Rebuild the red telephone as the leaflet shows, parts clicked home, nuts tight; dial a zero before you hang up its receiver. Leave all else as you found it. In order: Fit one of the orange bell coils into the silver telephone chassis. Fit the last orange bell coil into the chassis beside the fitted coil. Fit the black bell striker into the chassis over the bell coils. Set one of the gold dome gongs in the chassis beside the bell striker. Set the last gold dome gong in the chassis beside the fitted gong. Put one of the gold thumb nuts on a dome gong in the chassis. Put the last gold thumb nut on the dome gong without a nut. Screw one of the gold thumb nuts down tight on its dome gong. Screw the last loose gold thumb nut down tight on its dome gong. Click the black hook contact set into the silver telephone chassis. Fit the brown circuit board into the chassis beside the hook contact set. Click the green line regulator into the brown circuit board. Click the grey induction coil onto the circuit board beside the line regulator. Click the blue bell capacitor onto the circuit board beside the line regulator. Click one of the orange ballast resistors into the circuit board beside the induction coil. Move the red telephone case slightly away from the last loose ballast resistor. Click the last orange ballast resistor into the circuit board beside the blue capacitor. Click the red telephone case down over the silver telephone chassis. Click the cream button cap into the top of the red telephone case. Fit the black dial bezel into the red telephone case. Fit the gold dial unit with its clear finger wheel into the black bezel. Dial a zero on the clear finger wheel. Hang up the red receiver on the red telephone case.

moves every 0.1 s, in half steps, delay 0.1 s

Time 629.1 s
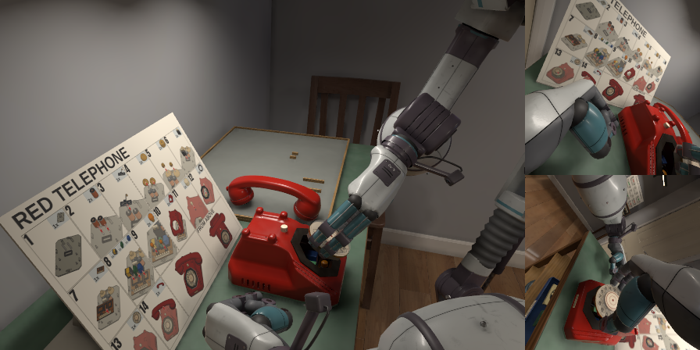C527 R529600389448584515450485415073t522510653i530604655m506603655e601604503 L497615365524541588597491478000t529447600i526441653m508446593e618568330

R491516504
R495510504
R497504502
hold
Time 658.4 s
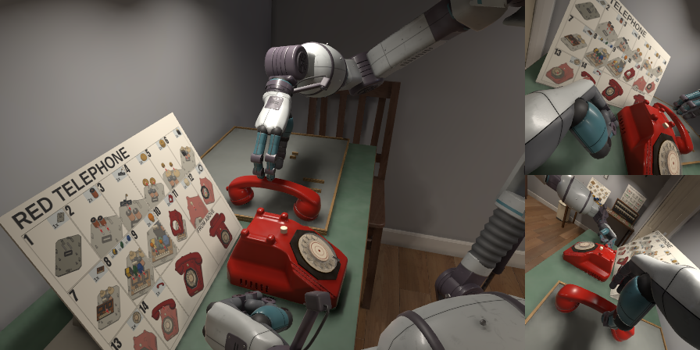C527 R505595450496600491463491408055t521520653i530596654m506596655e580565569 L497615365524541588597491478000t529447600i526441653m508446593e617568330

R500538497503498500500
R499534498
R500526500502500499500
R500518500
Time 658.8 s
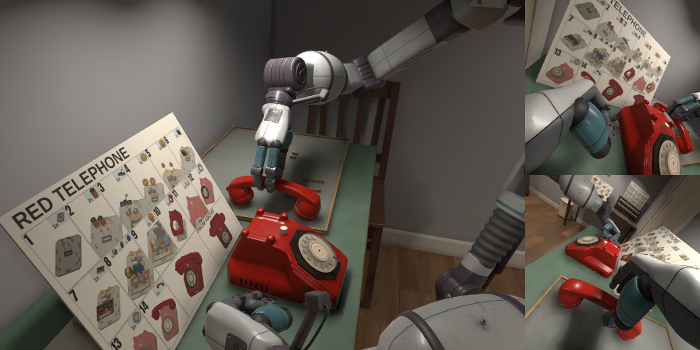C527 R505602450497600493463492407055t521520653i530596654m506596655e582567567 L497615365524541588597491478000t529447600i526441653m508446593e617568330

hold
R500504500
Rt500502500i500499500m500498500
Rt500505500i500495500m500495500
Rm500495500
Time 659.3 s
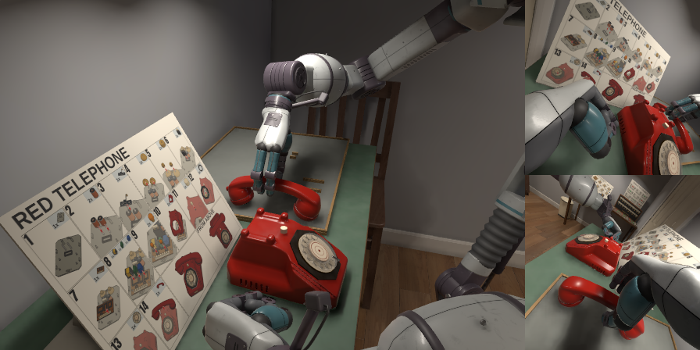C527 R505603450497600493463492407053t521521653i530595654m506595655e582567567 L497615365524541588597491478000t529447600i526441653m508446593e617568330

Rt500504500i500495500m500495500
Rt500504500i500495500m500495500
Rm500495500
Rt500503500i500495500m500495500
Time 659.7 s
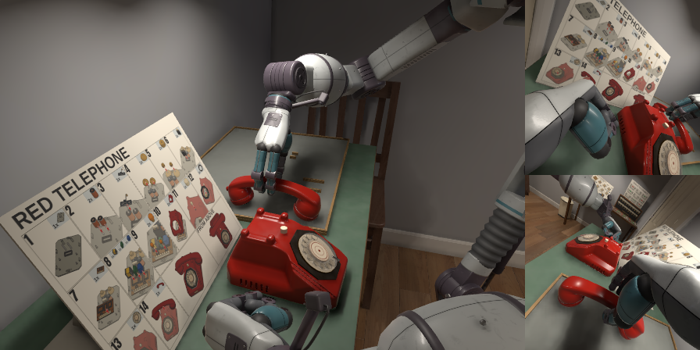C527 R505603450497600493463492407041t522526653i530588654m506588655e582567567 L497615365524541588597491478000t529447600i526441653m508446593e617568330

Rt500504500i500495500m500495500
Rm500495500
Rt500504500i500495500m500495500
Rt500504500i500495500m500495500
